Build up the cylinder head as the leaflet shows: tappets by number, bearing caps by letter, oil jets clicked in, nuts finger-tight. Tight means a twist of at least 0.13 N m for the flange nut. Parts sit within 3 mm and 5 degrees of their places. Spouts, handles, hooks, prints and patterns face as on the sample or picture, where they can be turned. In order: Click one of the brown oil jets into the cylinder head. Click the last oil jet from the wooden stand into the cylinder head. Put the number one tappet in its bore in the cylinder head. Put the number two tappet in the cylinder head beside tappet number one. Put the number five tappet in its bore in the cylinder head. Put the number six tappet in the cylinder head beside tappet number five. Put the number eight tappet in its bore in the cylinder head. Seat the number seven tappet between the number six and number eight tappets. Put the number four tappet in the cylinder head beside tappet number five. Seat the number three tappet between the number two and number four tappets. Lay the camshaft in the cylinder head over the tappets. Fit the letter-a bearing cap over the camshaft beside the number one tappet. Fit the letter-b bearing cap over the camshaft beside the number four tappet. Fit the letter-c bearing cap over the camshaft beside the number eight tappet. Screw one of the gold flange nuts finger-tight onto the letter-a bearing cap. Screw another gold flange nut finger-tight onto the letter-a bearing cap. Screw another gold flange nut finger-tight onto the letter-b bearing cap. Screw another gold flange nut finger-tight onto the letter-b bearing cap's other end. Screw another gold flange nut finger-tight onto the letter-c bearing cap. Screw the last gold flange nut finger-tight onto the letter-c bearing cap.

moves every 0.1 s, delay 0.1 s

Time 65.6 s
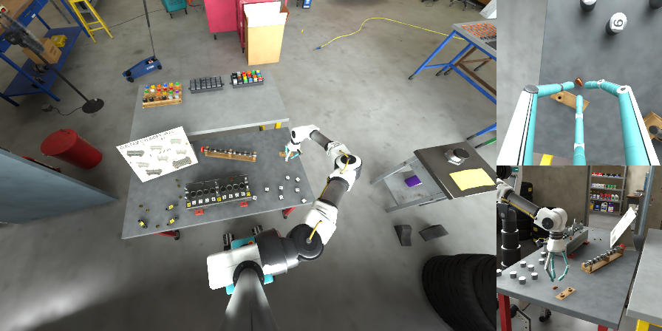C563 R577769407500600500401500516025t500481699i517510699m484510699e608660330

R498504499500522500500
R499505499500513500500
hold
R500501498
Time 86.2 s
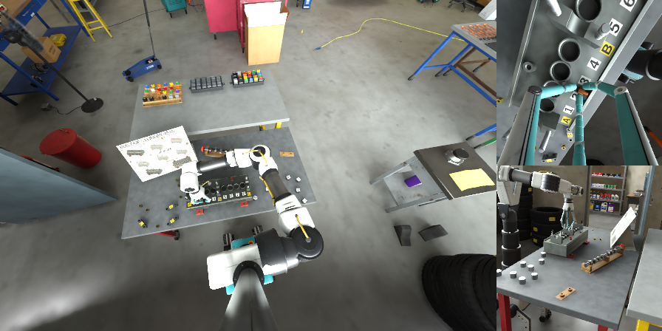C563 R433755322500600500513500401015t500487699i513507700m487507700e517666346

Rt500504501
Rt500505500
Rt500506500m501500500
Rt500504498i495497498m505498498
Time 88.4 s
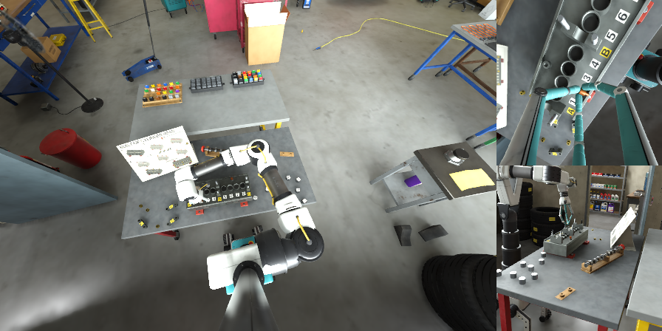C563 R433744322496597523514523404007t500496699i511506699m488506699e512653346

R499514491533497505500
R499521494524498504500
R500523496516498502500e473517483
R500521498508499501500e488523492
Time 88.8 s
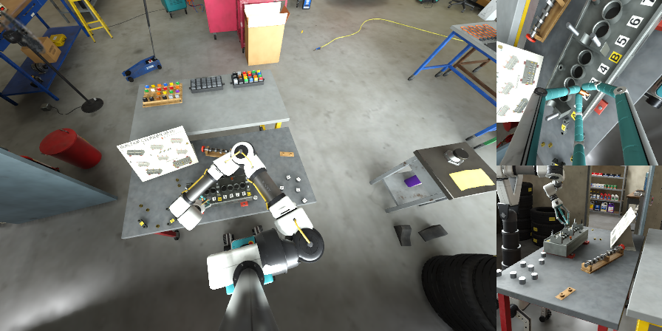C563 R433746323489581558515559420007t500496699i511506699m488506699e497648338

R500517499e497522498
Re502517501
hold
hold
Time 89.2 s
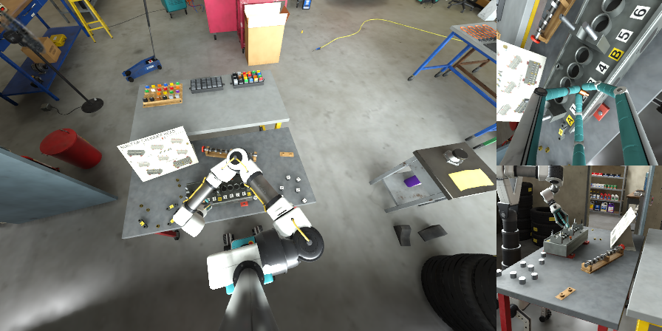C563 R433752323488577563515564425007t500496699i511506699m488506699e494655336

hold
hold
Rt500498499i494497498m506497498
hold
hold
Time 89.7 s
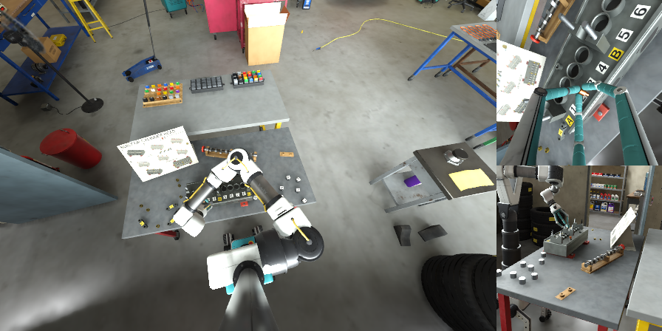C563 R433753323488577563515564425008t500496699i511506699m488506699e494656336

Rt500498500i494499499m506499498
Rt500497500
Rt500497500
hold
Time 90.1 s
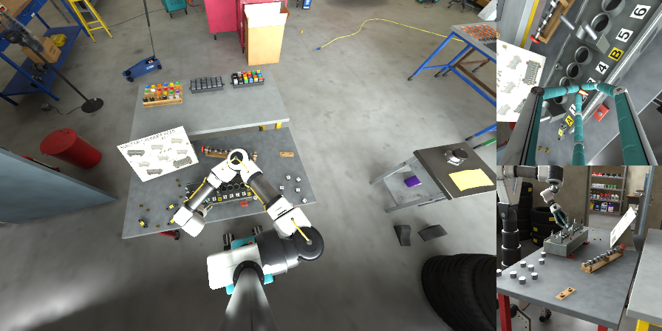C563 R433753323488577563515564425010t500492698i511505699m488505699e494656336

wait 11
R501501497
R501503496501501500500
R502504494
R502503493500501500500
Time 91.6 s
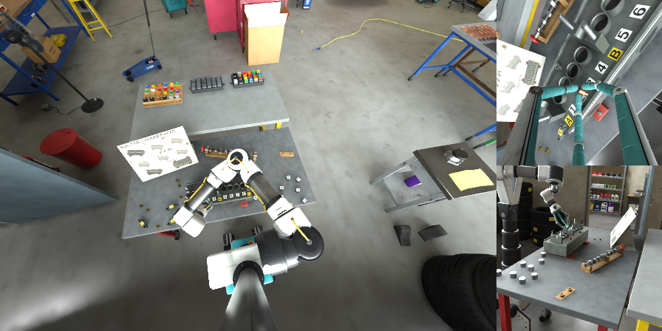C563 R433753322488577563515564425011t500490698i511505699m488505699e494657336

R502501493497501500500
R501499494493500499500
R500496497487500498500
R500494499482500497500
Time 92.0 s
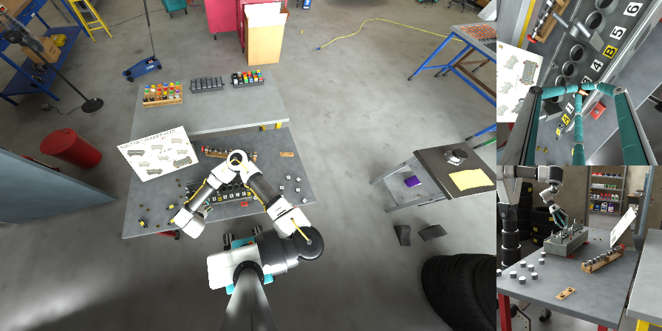C563 R434754320489578561514562423011t500490698i511505699m488505699e494658336

R500494500480500497500
R500495500483500497500
R499497499489500498500
R499498499494500499500
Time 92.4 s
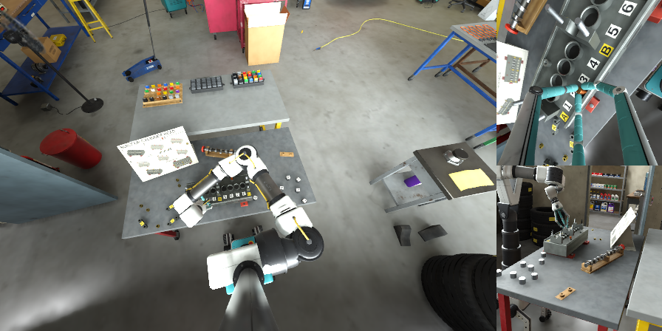C563 R434753319492589544516545412011t500490698i511504699m488504699e503658341

R499499498
hold
hold
hold
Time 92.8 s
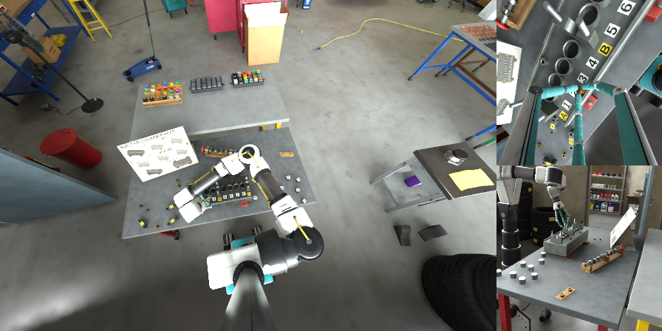C563 R433753319493592540516540410011t500490698i511504699m488504699e505659342

hold
hold
hold
hold
hold
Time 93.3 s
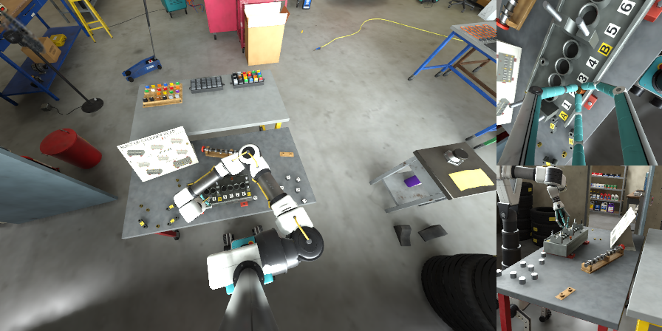C563 R433753319493591540516540410011t500490698i511504699m488504699e505659342

hold
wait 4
Rt500498499
hold
hold
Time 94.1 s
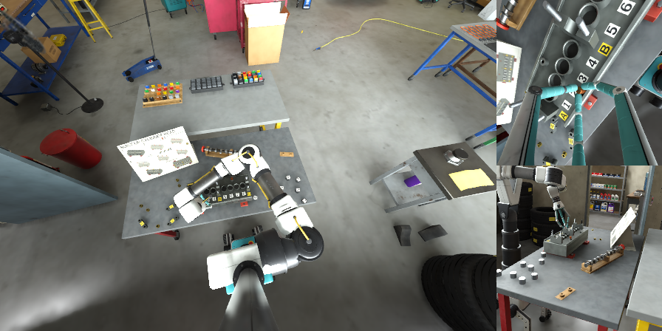C563 R434753319493591540516540410012t500489698i511504699m488504699e505659342

Rt500496500
Rt500496501
Rt500495501
hold
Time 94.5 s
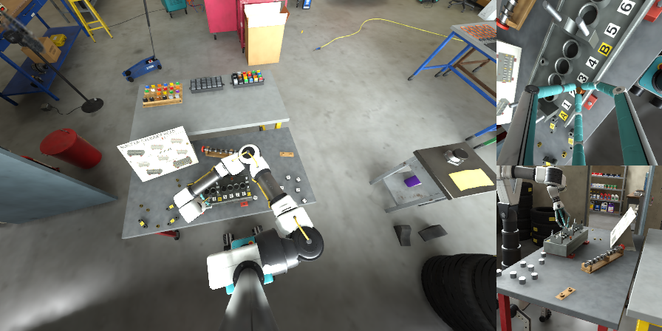C563 R434753319493592540516540410014t500484698i511504699m488504699e505659342

hold
hold
R500499499497500499500
R500499500493500498500
R499499502486500497500
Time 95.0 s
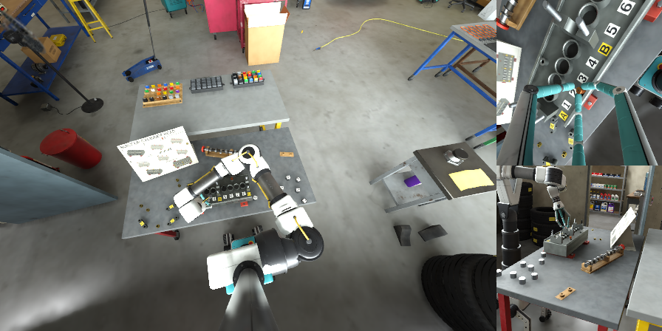C563 R434753319493592539516540410016t500482698i511504699m488504699e505659343

R499499503481500497500
R499498503477500497500
R499499503477500497500
R499499502480500497500
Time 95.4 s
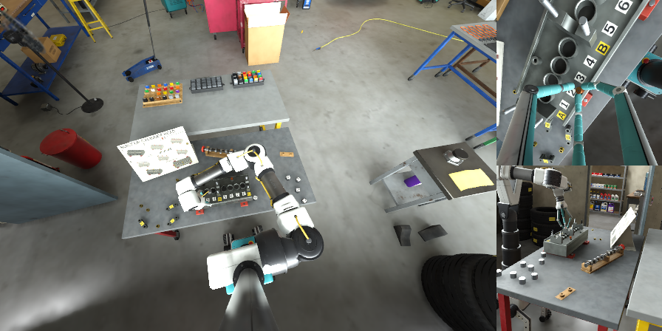C563 R434754319496598521517522404016t500482698i511504699m488504699e512662345

R498500502484500498500
hold
hold
hold
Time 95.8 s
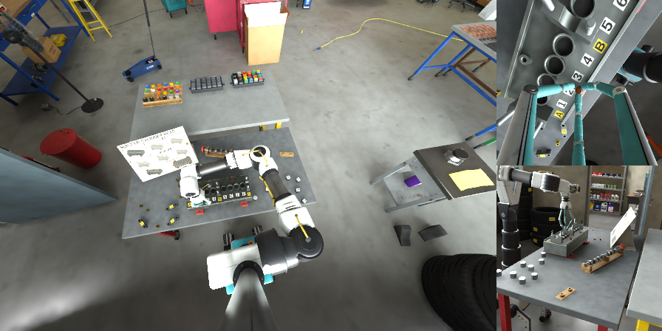C563 R434754318499600501518502402015t500482698i511504699m488504699e517667346

hold
hold
hold
hold
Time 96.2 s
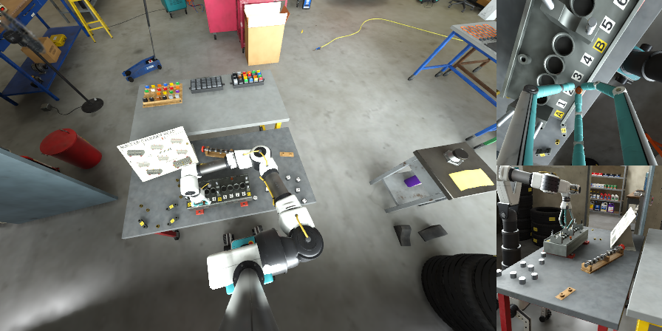C563 R433754318499600500518501402015t500482698i511504699m488504699e517668346

Rt500502501
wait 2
Rt500502501
hold
Rt500502501
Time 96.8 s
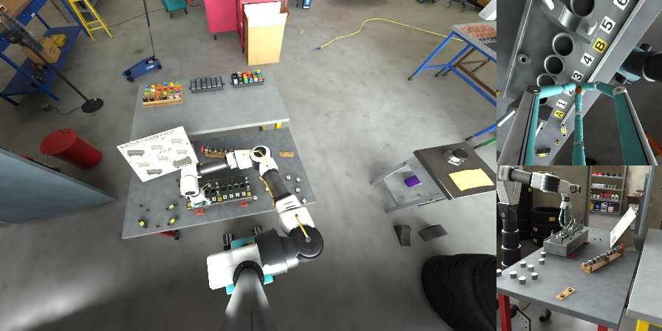C563 R433754318499600501518501402013t500485700i511504699m488504699e517668346

hold
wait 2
R500499498
R500499498500500499500
R500499497
